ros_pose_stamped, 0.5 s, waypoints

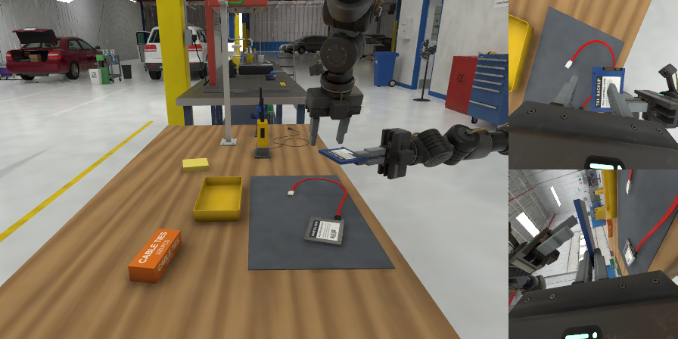R 536 96 110, 44 90 0, 0 0 -100, 6. L 605 130 151, 26 -22 -94, -59 -81 2, 54. Camera 169 800 362, 67 -66 -34, -71 -71 -1
right_pose: {position: {x: 0.5356, y: 0.0963, z: 0.1101}, orientation: {x: -0.691, y: 0.159, z: -0.157, w: 0.688}}
right_gripper: {position: 0.0059}
left_pose: {position: {x: 0.6048, y: 0.1300, z: 0.1506}, orientation: {x: 0.937, y: -0.305, z: 0.160, w: 0.063}}
left_gripper: {position: 0.0545}

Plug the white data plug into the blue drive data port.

right_pose: {position: {x: 0.5360, y: 0.0965, z: 0.1102}, orientation: {x: -0.690, y: 0.159, z: -0.157, w: 0.688}}
right_gripper: {position: 0.0005}
left_pose: {position: {x: 0.6497, y: 0.1783, z: 0.1288}, orientation: {x: 0.855, y: -0.454, z: 0.219, w: 0.123}}
left_gripper: {position: 0.0317}
